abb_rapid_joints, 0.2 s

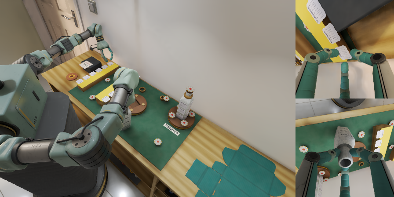R joints 107 17 -96 89 -93 94 130, 486 13 245, -8 22 -97, -3 97 22, 23, tips 0 -19 145, 17 10 146, -17 11 146. L joints 29 70 -5 47 -133 124 50, 387 653 78, 24 -44 -86, -56 67 -49, 30, tips 0 22 147, 20 -12 146, -20 -12 147. Torso joints 326. Base. Camera 492 -510 898, 14 65 -75, 99 -16 4
T_ROB_R: MoveAbsJ [107.1,17.1,-96.2,89.2,-93.2,94.0,129.8], vmax, fine, tool0;
T_ROB_R: g_MoveTo 22.9;
T_ROB_R: Set_thumb [0.0,-18.8,145.3];
T_ROB_R: Set_index [16.7,10.3,145.6];
T_ROB_R: Set_middle [-16.7,10.7,146.4];
T_ROB_L: MoveAbsJ [28.8,70.4,-5.2,46.5,-132.9,124.1,50.0], vmax, fine, tool0;
T_ROB_L: g_MoveTo 30.0;
T_ROB_L: Set_thumb [0.0,22.4,146.6];
T_ROB_L: Set_index [19.8,-11.9,146.4];
T_ROB_L: Set_middle [-20.4,-11.7,147.0];
Set_torso [325.9];
Set_base [0.0,0.0,0.0];

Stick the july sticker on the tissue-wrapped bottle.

T_ROB_R: MoveAbsJ [100.8,26.0,-92.8,86.4,-87.6,91.9,119.0], vmax, fine, tool0;
T_ROB_R: g_MoveTo 8.0;
T_ROB_R: Set_thumb [0.0,0.5,134.9];
T_ROB_R: Set_index [-6.4,-3.7,131.2];
T_ROB_R: Set_middle [9.6,-4.8,128.9];
T_ROB_L: MoveAbsJ [28.3,69.3,-4.6,46.3,-132.8,122.7,51.0], vmax, fine, tool0;
T_ROB_L: g_MoveTo 29.7;
T_ROB_L: Set_index [19.5,-11.6,146.3];
T_ROB_L: Set_middle [-20.0,-11.6,146.9];
Set_base [0.0,-0.1,0.0];
